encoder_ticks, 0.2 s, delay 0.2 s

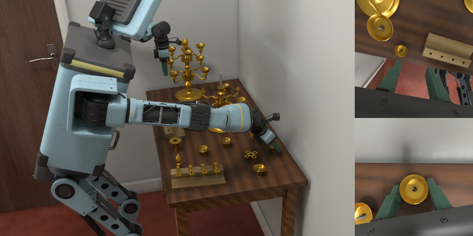R joints 99 1 -112 37 -105 34 -141, 730 -53 30, 55 14 -82, 25 -97 0, 49. L joints 117 91 -90 129 92 -92 38, 338 419 232, 0 0 -100, 0 -100 0, 45. Torso joints 432. Base. Camera 179 -1474 1055, 9 86 -50, 99 -15 -8
3169,2055,779,2467,852,2439,440,49,3375,3087,1025,3521,3095,998,2480,45,432,0,0,2048

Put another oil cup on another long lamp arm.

3214,2092,775,2557,838,2463,472,39,3375,3088,1025,3522,3095,998,2480,45,432,0,0,2048
